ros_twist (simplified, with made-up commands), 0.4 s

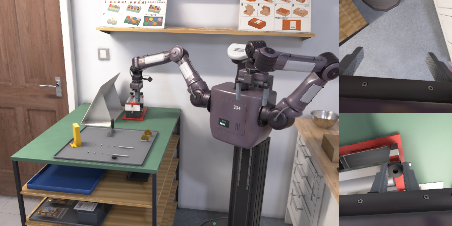R 52 -760 140, 0 0 -100, 85 53 0, 24. L 259 164 384, 0 0 -100, 0 100 0, 110. Base. Camera 1474 809 779, -70 -63 -33, -67 74 2

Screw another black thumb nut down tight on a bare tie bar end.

right_twist: {linear: {x: 0.000, y: -0.001, z: 0.000}, angular: {x: 0.00, y: 0.00, z: -1.95}}
right_gripper: {position: 0.000}
left_twist: {linear: {x: 0.000, y: 0.000, z: 0.000}, angular: {x: 0.00, y: 0.00, z: 0.00}}
left_gripper: {position: 0.110}
cmd_vel: {linear: {x: 0.000, y: 0.000}, angular: {z: 0.000}}
